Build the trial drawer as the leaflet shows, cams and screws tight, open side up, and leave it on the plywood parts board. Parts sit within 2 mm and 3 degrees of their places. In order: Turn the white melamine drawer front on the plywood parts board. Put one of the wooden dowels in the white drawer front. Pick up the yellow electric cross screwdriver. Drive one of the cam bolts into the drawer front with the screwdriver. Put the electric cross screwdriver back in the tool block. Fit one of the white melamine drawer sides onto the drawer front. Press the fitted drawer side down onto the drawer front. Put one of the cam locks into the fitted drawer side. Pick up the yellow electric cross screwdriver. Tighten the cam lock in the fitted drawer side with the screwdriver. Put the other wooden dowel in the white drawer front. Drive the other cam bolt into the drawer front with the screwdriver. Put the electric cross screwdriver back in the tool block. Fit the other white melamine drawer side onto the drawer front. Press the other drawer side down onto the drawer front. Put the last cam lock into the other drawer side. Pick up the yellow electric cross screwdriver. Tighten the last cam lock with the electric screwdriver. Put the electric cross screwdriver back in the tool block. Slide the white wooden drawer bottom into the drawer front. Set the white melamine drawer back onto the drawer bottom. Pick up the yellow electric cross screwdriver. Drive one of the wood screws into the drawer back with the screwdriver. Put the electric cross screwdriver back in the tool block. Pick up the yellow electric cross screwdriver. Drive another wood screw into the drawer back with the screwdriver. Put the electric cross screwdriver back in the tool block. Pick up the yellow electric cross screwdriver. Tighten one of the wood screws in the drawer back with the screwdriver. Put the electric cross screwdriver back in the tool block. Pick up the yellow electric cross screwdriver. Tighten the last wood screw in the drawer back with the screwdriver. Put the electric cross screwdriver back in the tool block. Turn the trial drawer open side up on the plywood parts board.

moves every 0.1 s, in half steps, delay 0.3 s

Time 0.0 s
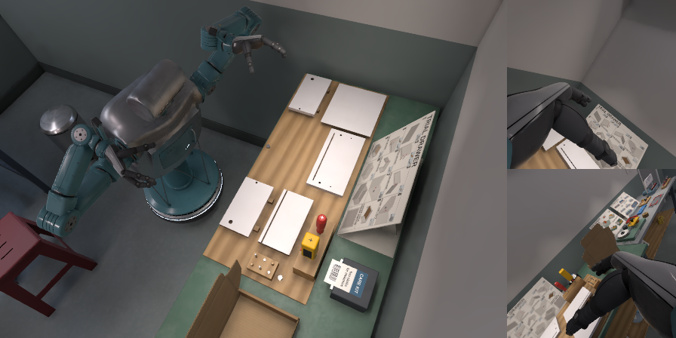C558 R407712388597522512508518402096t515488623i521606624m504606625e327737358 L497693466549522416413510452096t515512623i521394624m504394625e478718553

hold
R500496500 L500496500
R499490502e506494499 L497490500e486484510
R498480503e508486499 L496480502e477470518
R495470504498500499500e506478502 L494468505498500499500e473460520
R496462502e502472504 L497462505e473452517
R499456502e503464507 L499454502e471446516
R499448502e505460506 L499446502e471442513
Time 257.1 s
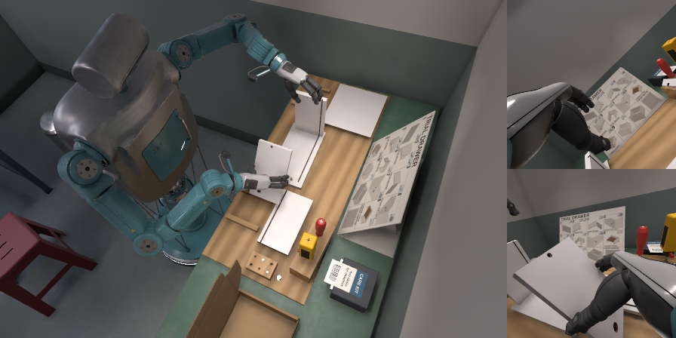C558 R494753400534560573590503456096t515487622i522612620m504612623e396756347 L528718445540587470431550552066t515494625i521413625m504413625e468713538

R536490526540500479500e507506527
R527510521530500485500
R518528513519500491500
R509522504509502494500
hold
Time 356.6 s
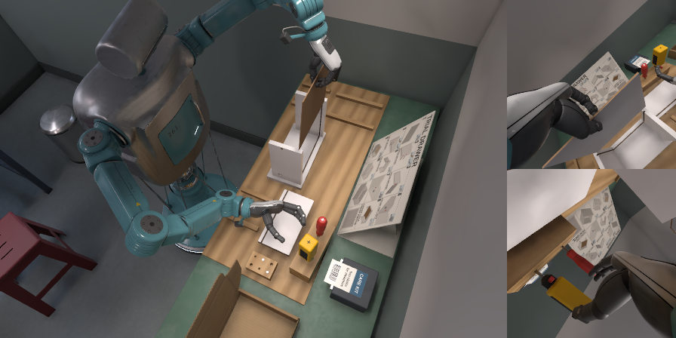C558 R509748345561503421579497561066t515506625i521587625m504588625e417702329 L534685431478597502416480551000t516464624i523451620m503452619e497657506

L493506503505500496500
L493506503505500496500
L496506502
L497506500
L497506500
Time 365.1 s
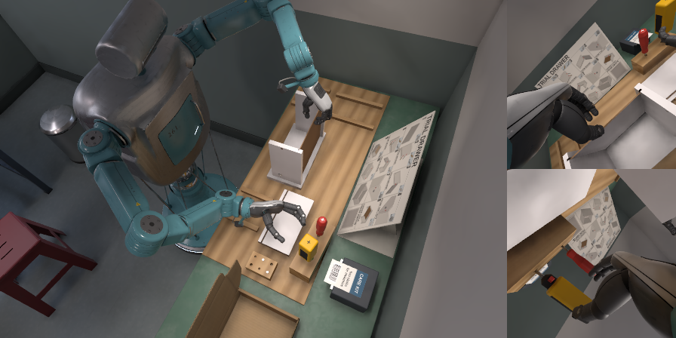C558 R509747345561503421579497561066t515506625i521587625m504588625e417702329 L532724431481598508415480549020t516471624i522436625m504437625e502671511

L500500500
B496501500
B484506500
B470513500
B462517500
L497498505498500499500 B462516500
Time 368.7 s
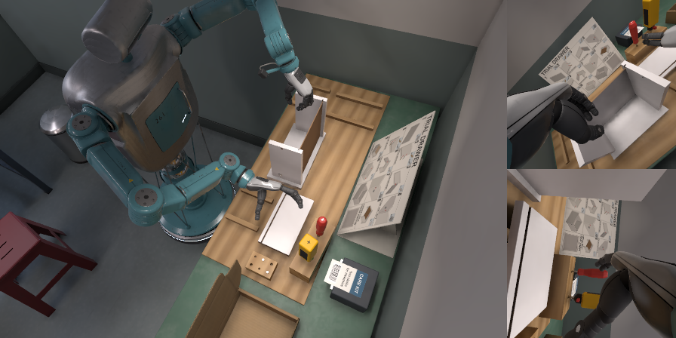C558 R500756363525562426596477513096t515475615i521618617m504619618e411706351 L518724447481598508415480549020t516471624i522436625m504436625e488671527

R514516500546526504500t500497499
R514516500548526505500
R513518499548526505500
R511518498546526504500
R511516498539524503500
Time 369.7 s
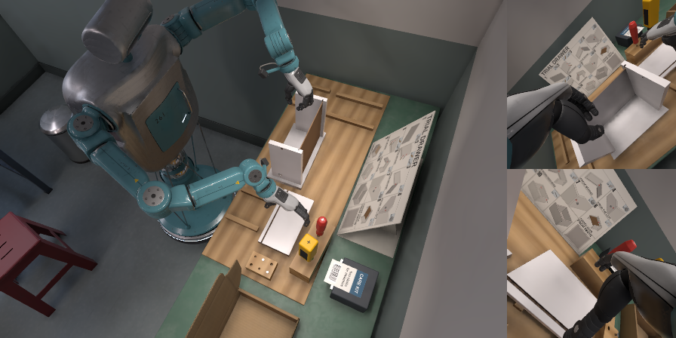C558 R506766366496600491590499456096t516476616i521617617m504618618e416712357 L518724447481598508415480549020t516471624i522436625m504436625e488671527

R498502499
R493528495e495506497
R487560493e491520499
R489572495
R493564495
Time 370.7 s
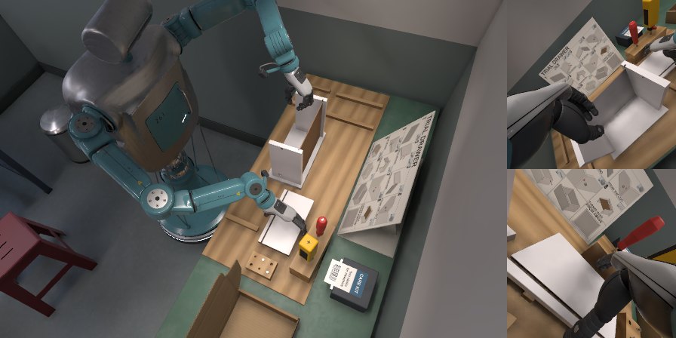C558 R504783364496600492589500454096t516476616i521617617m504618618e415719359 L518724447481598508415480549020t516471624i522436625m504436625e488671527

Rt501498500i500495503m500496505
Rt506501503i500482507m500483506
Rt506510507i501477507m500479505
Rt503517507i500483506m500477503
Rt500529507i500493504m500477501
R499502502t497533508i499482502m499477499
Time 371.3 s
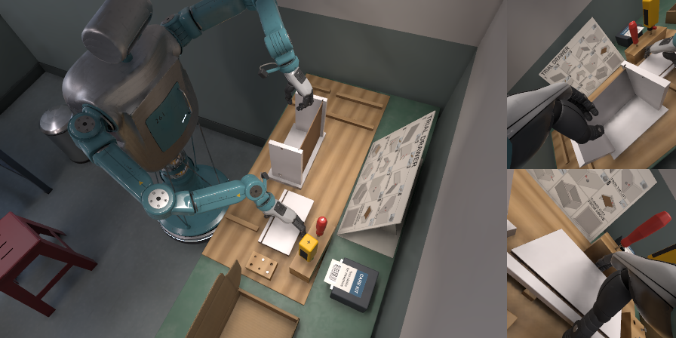C558 R504785364496600492589500455096t517475617i521612620m504614622e415720359 L518724447481598508415480549020t516471624i522436625m504436625e488671527

Rt496532508i500475502m499477499
Rt498530507m500476499
Rt499530507
Ri500477503
Rt496530507
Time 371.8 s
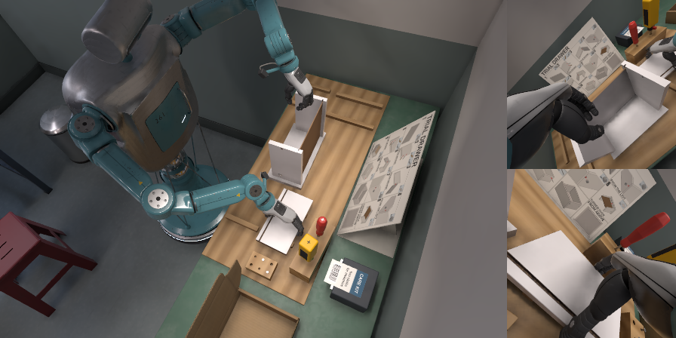C558 R504785364496600492589500455096t520477619i521603623m503603624e415720359 L518724447481598508415480549020t516471624i522436625m504436625e488671527

Rt494531507
R500500500
R500486500
R500470500
R501458498
R498466499t503518503
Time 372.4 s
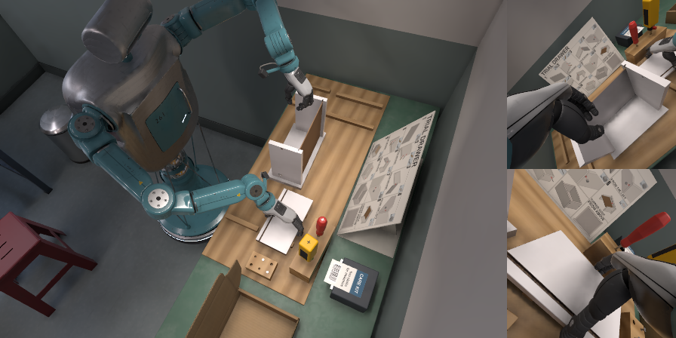C558 R504784364495600493589501454096t520477619i521603623m503603624e415720359 L518724447481598508415480549020t516471624i522436625m504436625e488671527

R498478499t505511500i500490499m500491498
Rt504507500i500488499m500490498
Rt501505500i500486499m500490498
Ri499485498m500492498
Rm500494499
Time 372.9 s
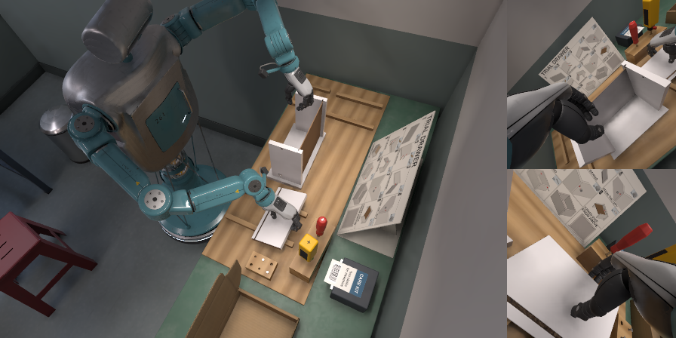C558 R504776364496600492589500455057t518509626i521581626m503580623e414717357 L518724447481598508415480549020t516471624i522436625m504436625e488671527

Rm500496499
R496510502t500501500
R497514500
R499514502
R499514502
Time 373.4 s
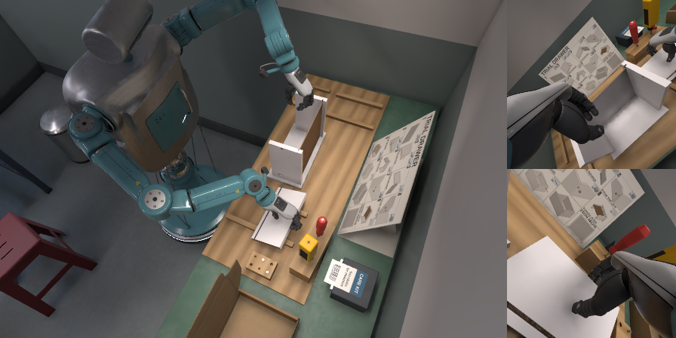C558 R505776364497600492589499455049t519512626i521576626m503575622e414716357 L518724447481598508415480549020t516471624i522436625m504436625e488671527

R500514500t501500500
R500516500t504500500m500498500
R501516498t507501500
Rt509502500m500500501
R499510502t509501500m500496499
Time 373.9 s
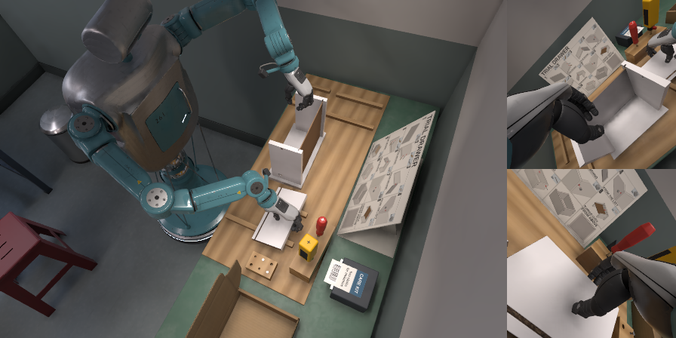C558 R506778363496600492589500454048t518511626i521574626m503574622e415717359 L518724447481598508415480549020t516471624i522436625m504436625e488671527

Rt506504499i500493499m500497498
Rt498504500m500497498
Rt493504500
Rt489502500
Rt491501499i501512501m501507505
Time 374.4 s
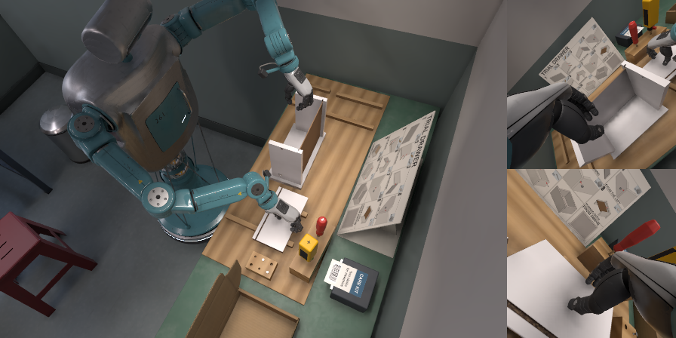C558 R506779363496600492589500455040t528513625i520565624m503571621e416718359 L518724447481598508415480549020t516471624i522436625m504436625e488671527

R499494502t491495498i501517501m501512504
R494488505t494488499i500521501m501517504
R489488509t498484500i500519500m500518501e494490488
R483496510t501482500i500519500m500518500
R480500510t502482499i500517499m500518500
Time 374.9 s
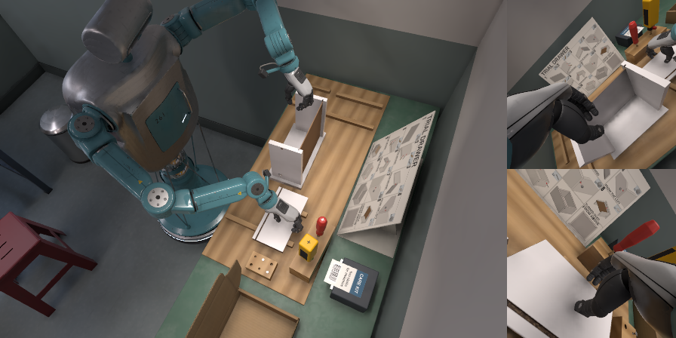C558 R506779363496600492589500454049t515514624i521578625m504579625e416718359 L518724447481598508415480549020t516471624i522436625m504436625e488671527

R481502513t501483496i500517496m500518497
R481502513t501483493i500517493m500518494
R482502512t500484491i500518490m500518490
R489500509t499488493
Rt498493495i500507495
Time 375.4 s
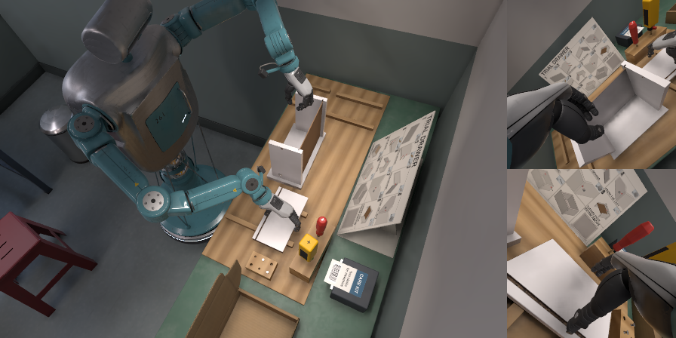C558 R501778366496600492589500455096t515487623i521606624m504607624e413717356 L518724447481598508415480549020t516471624i522436625m504436625e488671527

Rt499496498m500502499
Rt499498498
Rt501500499
Rt501500500
hold
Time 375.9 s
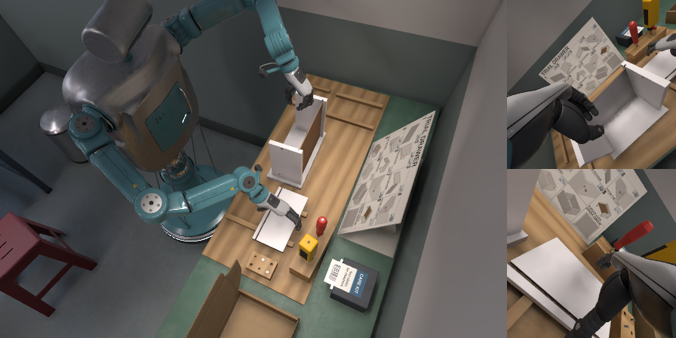C558 R499778368496600492589500454096t514473615i521621615m504622616e412718355 L518724447481598508415480549020t516471624i522436625m504436625e488671527

hold
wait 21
R498512499
R496524499
R496528499
R497524500
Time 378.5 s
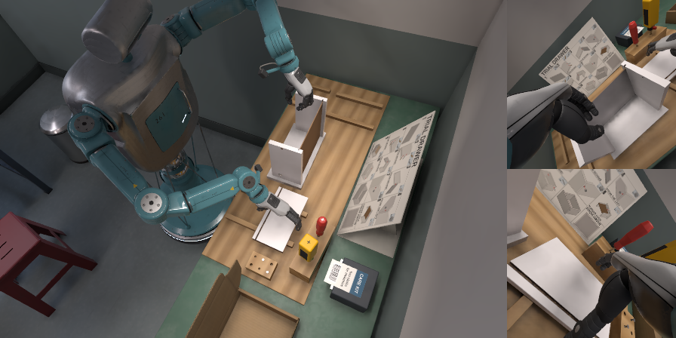C558 R499778368496600492589500455096t515472614i521621614m504621616e412717355 L518724447481598508415480549020t516471624i522436625m504436625e488671527

R497520500
R497516500
R497510500
R497506500
hold
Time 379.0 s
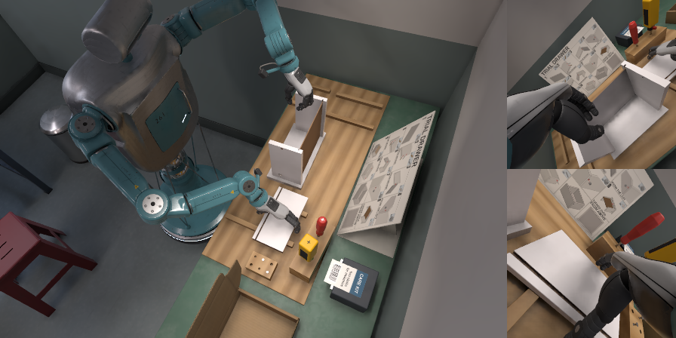C558 R498784367496600492589500454096t515472614i521621614m504621616e411721356 L518724447481598508415480549020t516471624i522436625m504436625e488671527

R500502500
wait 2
Rt502499500
Rt503505505
Rt502515509
Rt499515508
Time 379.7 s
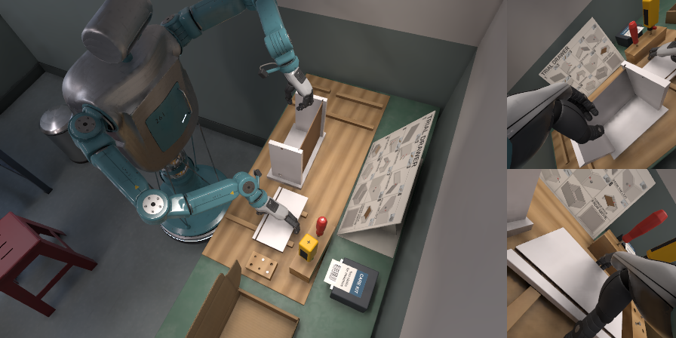C558 R498786367496600492589500454096t515472614i521621614m504621616e411721356 L518724447481598508415480549020t516471624i522436625m504436625e488671527

hold
Rt498506502
Rt498507502
Rt498507502
Rt500506502
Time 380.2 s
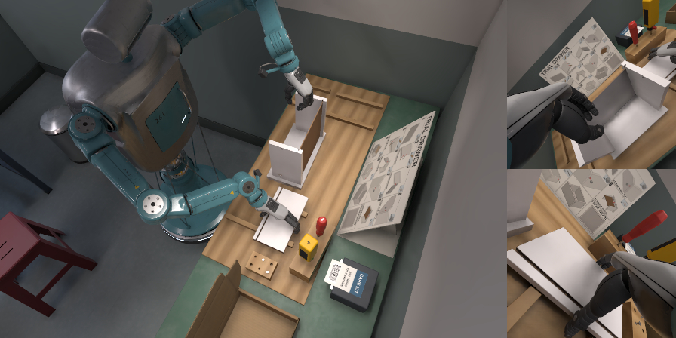C558 R498786368496600492589500455096t516486622i521621614m504621616e411721356 L518724447481598508415480549020t516471624i522436625m504436625e488671527

Rt503504502i500499501
Rt507503501i500498501
Rt508503501
Rt506502501
Rt502502501
Rt498502501
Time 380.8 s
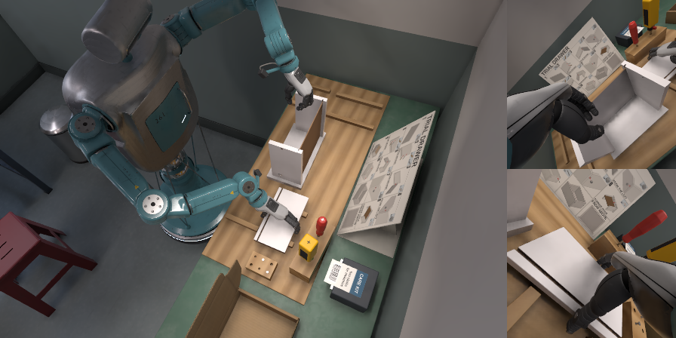C558 R498785368496600492589500455096t516490624i521622614m504622616e411721356 L518724447481598508415480549020t516471624i522436625m504436625e488671527

R500502503
hold
hold
hold
R500502500t499503501
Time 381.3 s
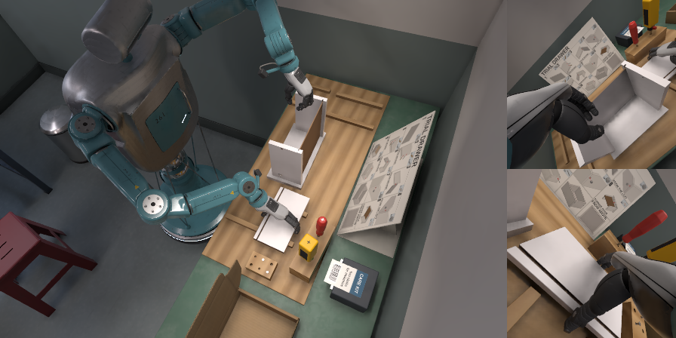C558 R498786368496600492589500454096t518489624i521622614m504622616e411721356 L518724447481598508415480549020t516471624i522436625m504436625e488671527

R501502498
hold
Rt499503501
hold
hold
Ri501492506m500489507
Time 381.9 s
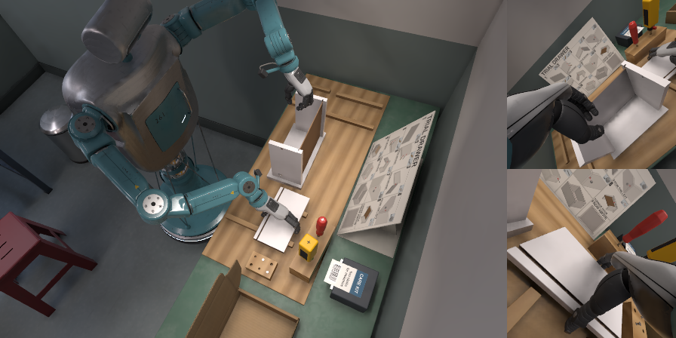C558 R498786368496600492589500454096t518489623i521622614m504622616e411721356 L518724447481598508415480549020t516471624i522436625m504436625e488671527

Rm500484506
R500504500m500482505
Rt499505502i500495503m500479504
Ri500499501m500479503
Ri500501500m500479503
Ri500502499m500479502
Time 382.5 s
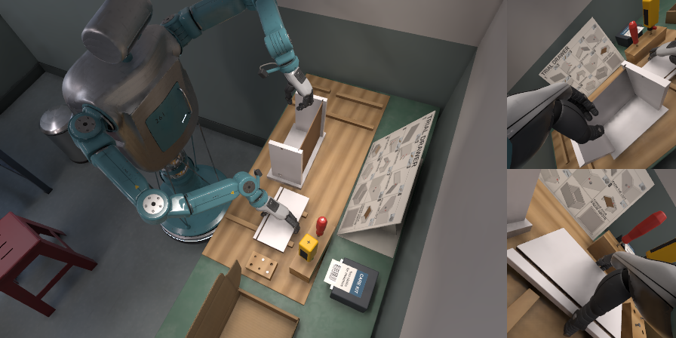C558 R498785367497600492589499454096t517485622i522618618m504615620e411721356 L518724447481598508415480549020t516471624i522436625m504436625e488671527

hold
hold
R497496500
R497490500
R500484500
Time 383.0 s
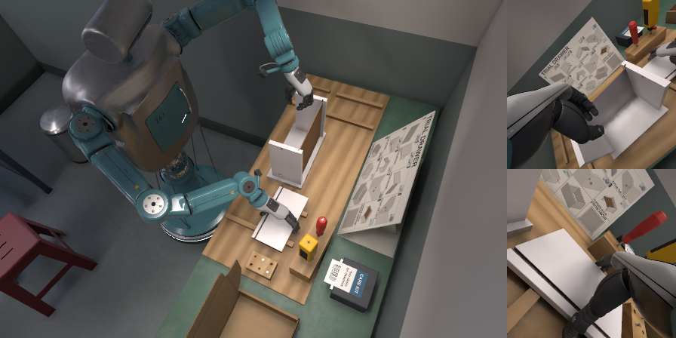C558 R498785368497600492589499455096t518481621i522619618m503611620e411721356 L518724447481598508415480549020t516471624i522436625m504436625e488671527

R501480498
R501480498e502484494
R500480500
R500486500
hold
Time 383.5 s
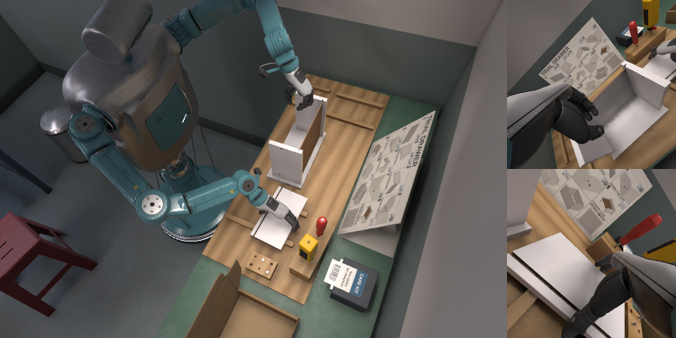C558 R498783368496600492589500455096t518480620i522619617m502609621e411720355 L518724447481598508415480549020t516471624i522436625m504436625e488671527

hold
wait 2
R500506500
R500512500
R500516500
R500516500
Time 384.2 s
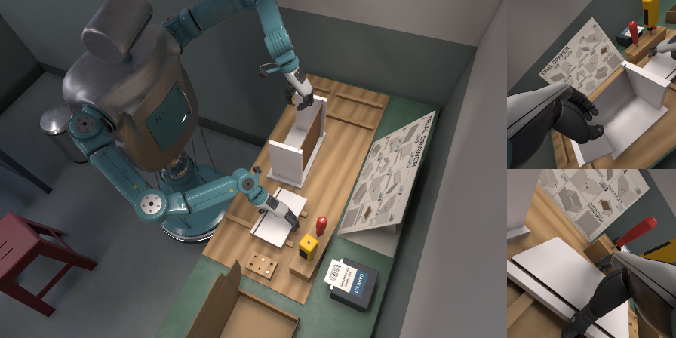C558 R498781368496600492589500454096t518480620i522619617m502609621e411718355 L518724447481598508415480549020t516471624i522436625m504436625e488671527

R499518502
R499516502
hold
R500506500
hold
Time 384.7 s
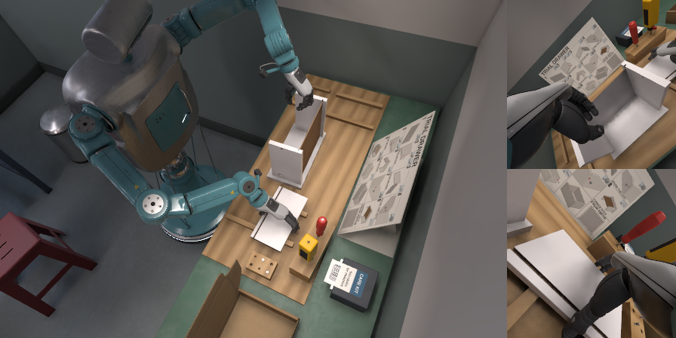C558 R498785368496600492589500454096t518480620i522619617m502609621e411721356 L518724447481598508415480549020t516471624i522436625m504436625e488671527

hold
Rt506497499i500492505m502491505
Rt509502501i500480508m502485504
Rt508503501i500480507
Rt496507503i500479506m501489502
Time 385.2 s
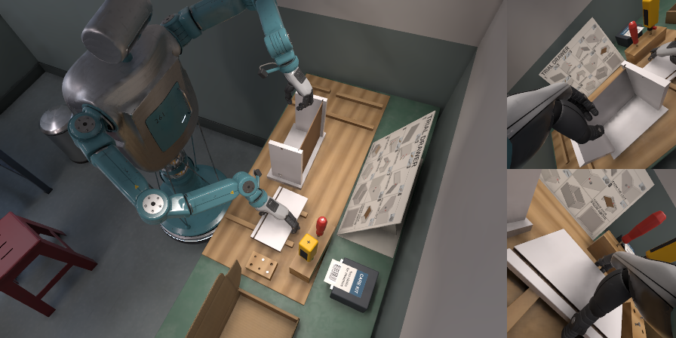C558 R498785367497600492589499454096t518479620i522619617m502609621e411721356 L518724447481598508415480549020t516471624i522436625m504436625e488671527

Rt485509503i501479504m501493501
Rt484509504i501479504m502495502
Rt489508503i501479503
Rt498508504i500479503m501494502
hold
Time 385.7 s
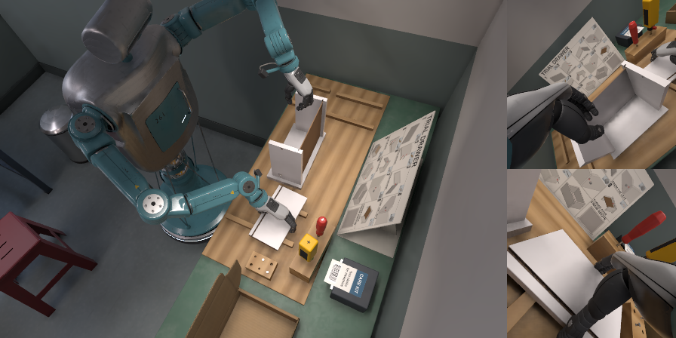C558 R498785368497600492589499454096t520473617i522603624m504602625e411721356 L518724447481598508415480549020t516471624i522436625m504436625e488671527

hold
hold
Rt500501500i500504500m500509500
Ri500506499m500514498
Ri500506499m500518496
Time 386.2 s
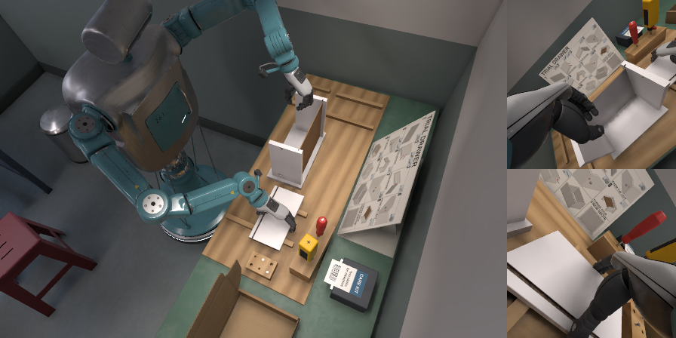C558 R498785367497600492589499455096t514471615i524599625m505600626e411721356 L518724447481598508415480549020t516471624i522436625m504436625e488671527

Ri501508497m500507498
Rt500501501i501508497m500498501
R500502500i502507497m500493502
Ri501500500
Ri500496502
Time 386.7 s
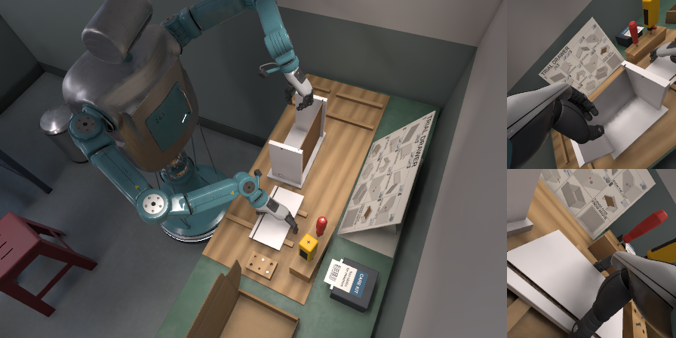C558 R498786368496600492589500455096t514470614i524610623m505616624e411721356 L518724447481598508415480549020t516471624i522436625m504436625e488671527

hold
Ri499496502
hold
Ri499497501
R500502500i499499500
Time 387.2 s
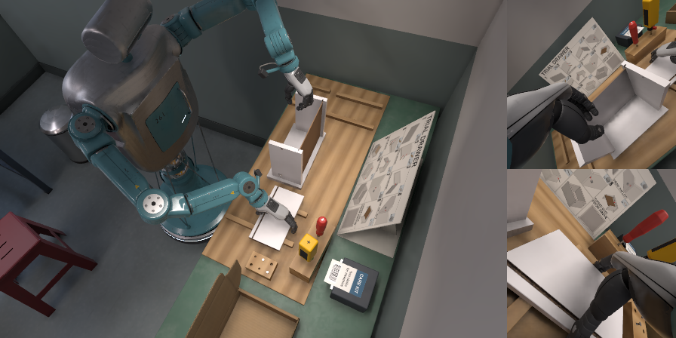C558 R498786368496600492589500454096t513470615i525610623m505610625e411721356 L518724447481598508415480549020t516471624i522436625m504436625e488671527

R499504502498500496500
R497504505497498493500i499499500
R497504508497498493500i500501500
R497504508496498492500i501500500
R497504508496500492500i502498501
R495502507496500495500i503496502
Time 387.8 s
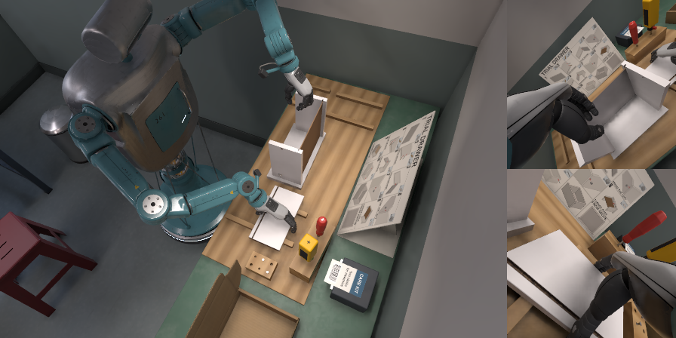C558 R498786368498600491589498455096t513470615i523608623m505610625e410722356 L518724447481598508415480549020t516471624i522436625m504436625e488671527

R497502505i502494502
R498504503498498499500i501492503
R499504502i499491503
hold
Ri498501500
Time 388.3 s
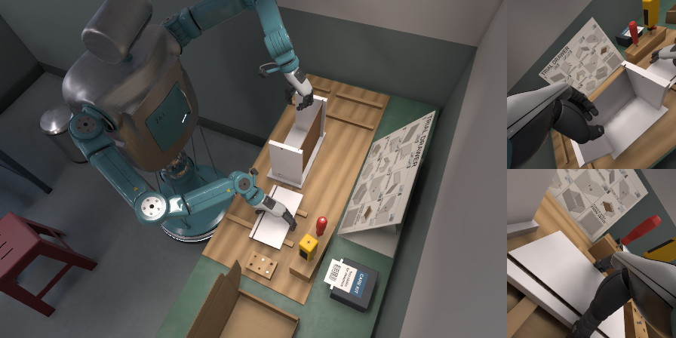C558 R497786369503599488589492456096t513470615i526610623m505610625e409723355 L518724447481598508415480549020t516471624i522436625m504436625e488671527

Rt501505503i498506497
Ri497508496
Ri498508496
Ri499508496
Ri502507496
Ri503499500
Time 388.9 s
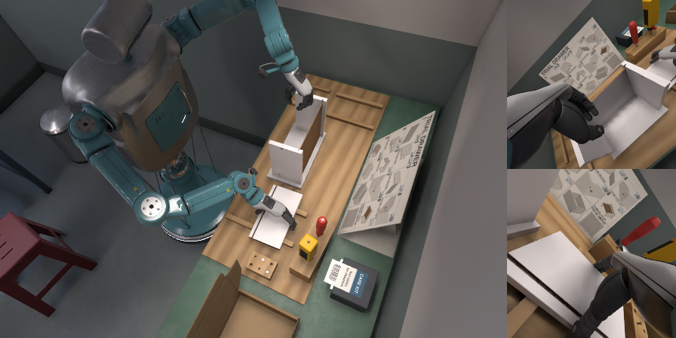C558 R497786370504599488590491457096t513472616i524611622m505610625e409723355 L518724447481598508415480549020t516471624i522436625m504436625e488671527

Rt501502501i502492503
Ri500492503
Ri500495502
hold
Ri501499500
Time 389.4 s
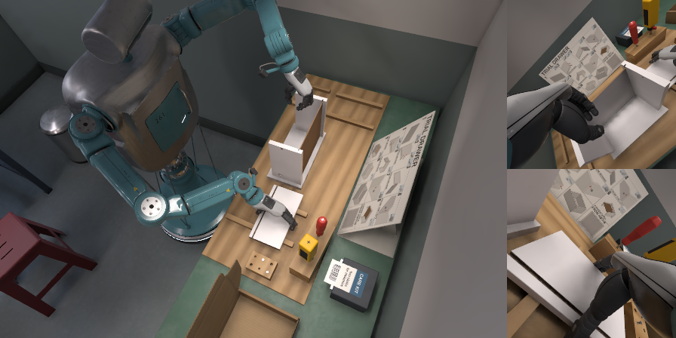C558 R497786370503599488590492456096t514474617i524613621m505610625e409723355 L518724447481598508415480549020t516471624i522436625m504436625e488671527

Ri501501500
hold
Rt500501500
Rt500499500i499500500m500501500
Rt500498499i500501500m500502499
Rt500497498i500502499m500503499
Rt500496497i500502499m500503498
Rt500496496i499506496m500507495
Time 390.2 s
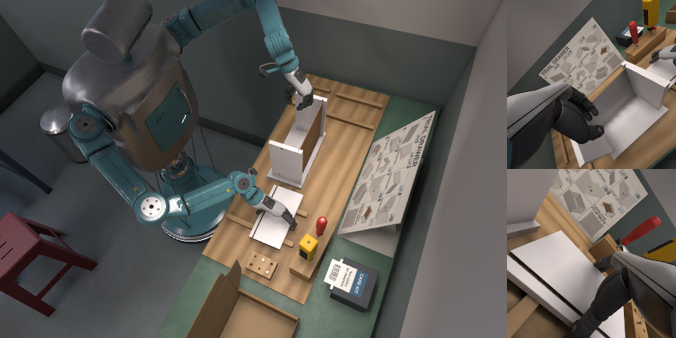C558 R497786370503599488590492456096t514474617i524612622m505610625e408723355 L518724447481598508415480549020t516471624i522436625m504436625e488671527

Rt499494493i498509492m500511491
Ri498508493m499510492
Rt498497496m499506495
Rt501500499i499502499
Rt501502500i499500500m500500499
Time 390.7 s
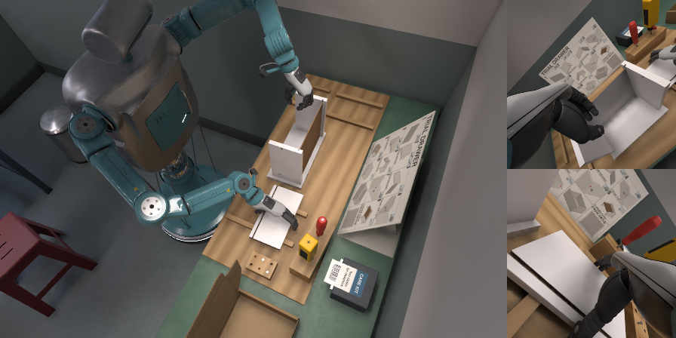C558 R497787370503599488590492456096t514467611i523619616m505619619e409723355 L518724447481598508415480549020t516471624i522436625m504436625e488671527

Rt502503501
Rt502504502i499499500
hold
R502498501502500501500t501503502
R500496503t501501501
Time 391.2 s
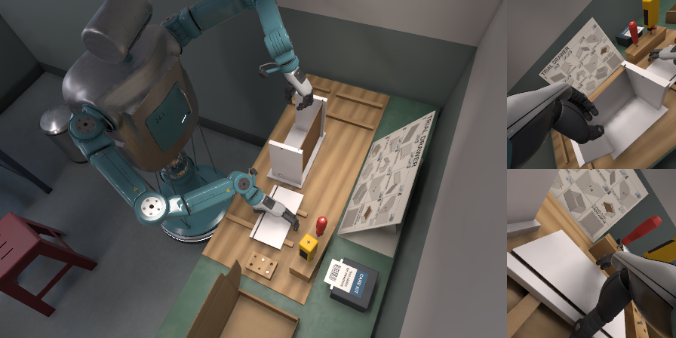C558 R497786370503599488590492456096t514466608i522622614m504623615e409723355 L518724447481598508415480549020t516471624i522436625m504436625e488671527

R500496503502498504500
R500496503t500499500
R500498503t500501502
R499502502t499502503
R500504500
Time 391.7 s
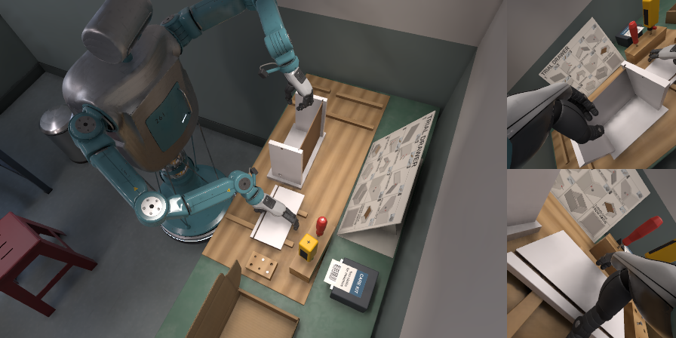C558 R497786370501599490590494457096t516469610i521622614m504623615e409723355 L518724447481598508415480549020t516471624i522436625m504436625e488671527

hold
Rt500501501
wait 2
Rt505501503i501492506m500489508
Rt506511508i501482508m500484507
Rt507520510i501479508m499482506
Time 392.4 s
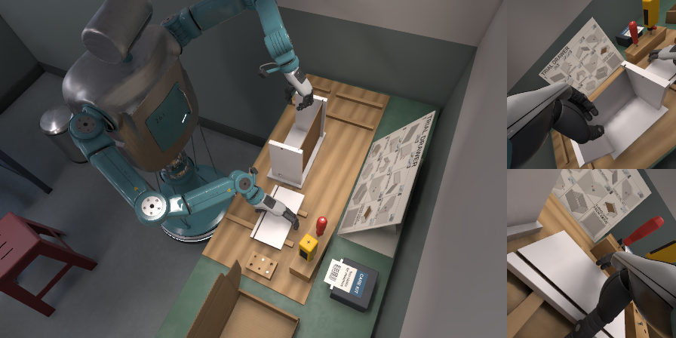C558 R497786370501599490590494457096t515471613i521622614m504623615e409723355 L518724447481598508415480549020t516471624i522436625m504436625e488671527

Rt501524508i500478506m500479504
Rt498529507i499491505m499479502
Rt494531506i499480504m500478501
Rt495534506i500478504m500478501
Rt496535505
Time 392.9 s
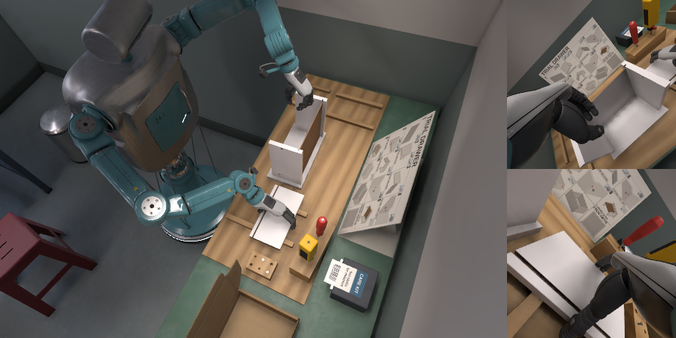C558 R497786370501599490590494457096t521478619i522608621m504608622e409723355 L518724447481598508415480549020t516471624i522436625m504436625e488671527

Rt500536506i501480504
Rt501534505i500480504m500478501
Rt502534505
Rt501533505i500478505
R500500500
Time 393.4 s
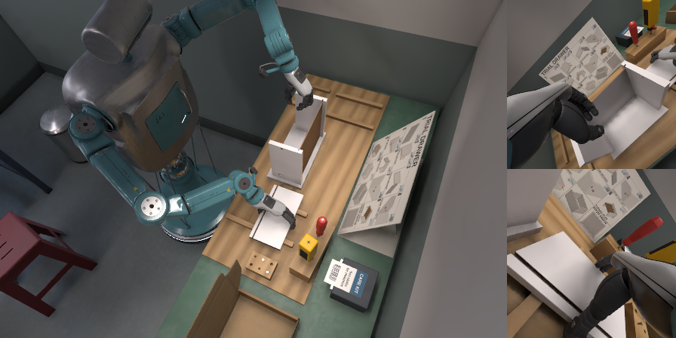C558 R497786370502599489590494457096t518482620i522608621m504608623e409723355 L518724447481598508415480549020t516471624i522436625m504436625e488671527

R500490500
R500480500
R502470501502500501500
R502468501e503478492
R500468500
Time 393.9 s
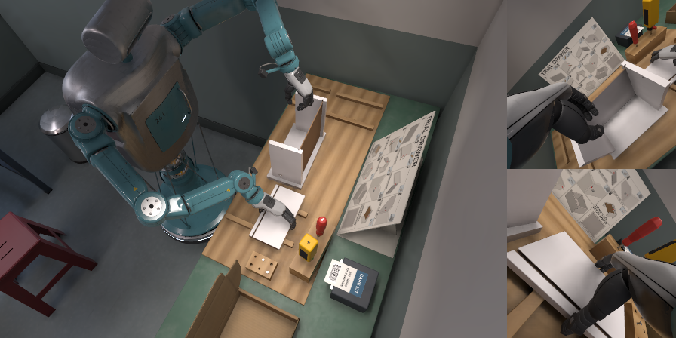C558 R497785370501599489590494457096t522484621i522611620m503609623e409722355 L518724447481598508415480549020t516471624i522436625m504436625e488671527

R500472500
R500482500
hold
hold
R500498500
